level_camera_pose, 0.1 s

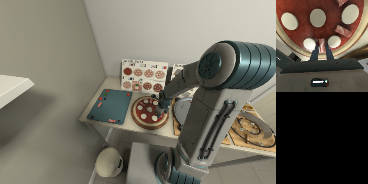R 166 630 358, 0 100 -1, 66 1 75, 23. Base. Head 8 46. Camera 673, 0 72 69, 100 0 0
R542657340500600499566501575023 B500500500 E500500

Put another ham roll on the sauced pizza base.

R534652339500600499571501570023
